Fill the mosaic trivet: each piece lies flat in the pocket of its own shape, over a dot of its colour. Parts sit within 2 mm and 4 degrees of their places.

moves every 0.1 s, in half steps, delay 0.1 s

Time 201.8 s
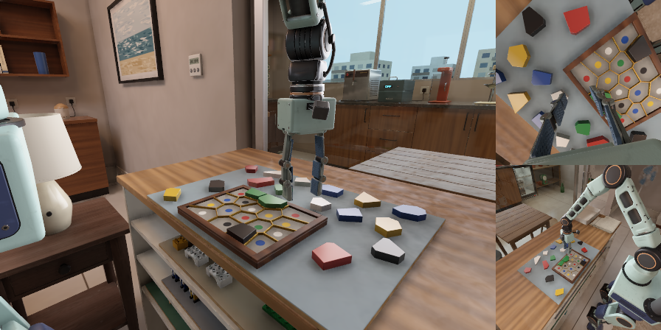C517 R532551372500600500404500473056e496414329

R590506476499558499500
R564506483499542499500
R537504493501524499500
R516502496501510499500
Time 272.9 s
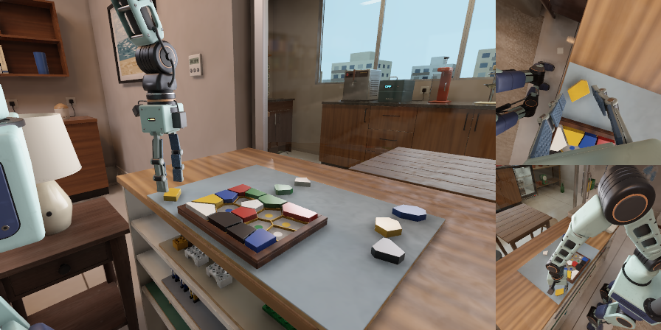C517 R452555399500600499523501597063e431407362

R500524500
R500514500
R500506500500500500479
R500502500
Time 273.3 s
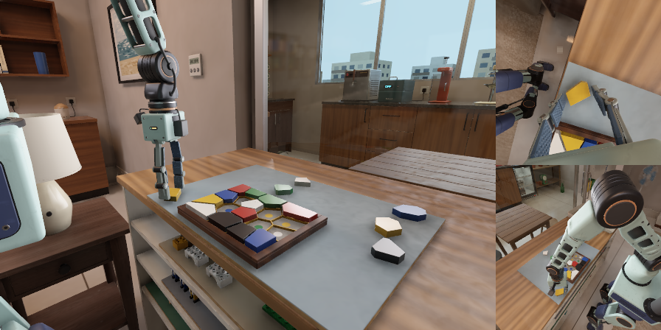C517 R452559399500600499522501597062e433410365

hold
hold
hold
hold
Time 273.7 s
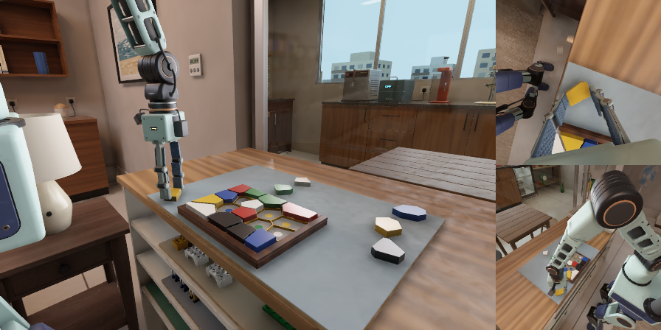C517 R452559399500600499522501597051e433410365

R500492500
R500482500
R500474500
R503468500
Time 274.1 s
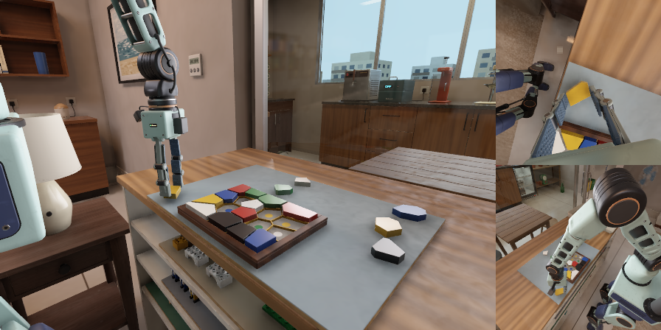C517 R452557399500600499522501597051e433409364

R514468492500494500500
R532472481501488499500
R553480466501480501500
R572488457500474500500
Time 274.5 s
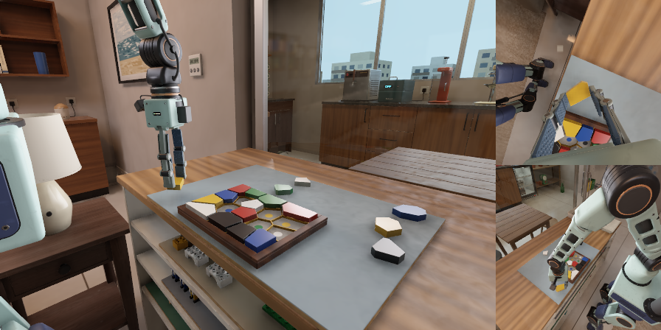C517 R459550395500600500514500599051e437403357

R581496451500470500500
R581498449500468500500
R583500449499468499500
R582500450499470499500
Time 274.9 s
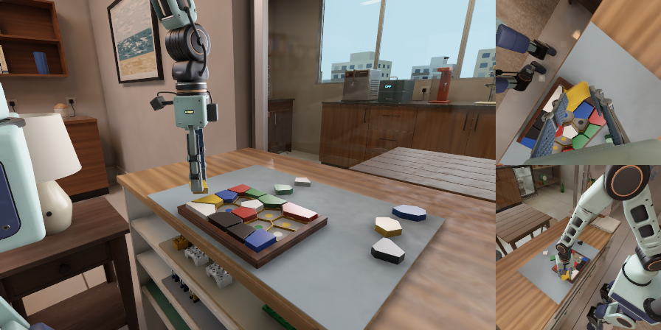C517 R475549385500600501493499600051e448401353

R582500450499468499500
R582500447500468500500
R582500447500468500500
R582500450499468499500
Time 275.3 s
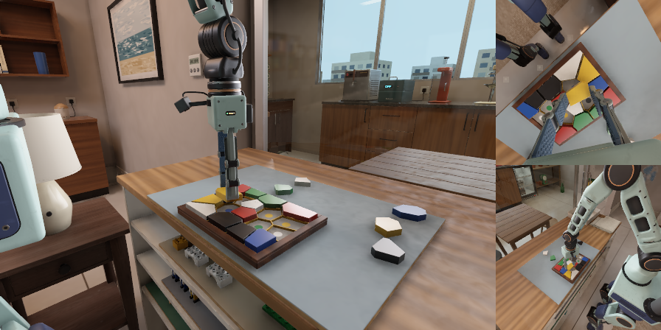C517 R492549373500600500469500595051e462401347

R582500450499468499500
R582500450500470500500
R576502453500472500500
R569504457499474499500
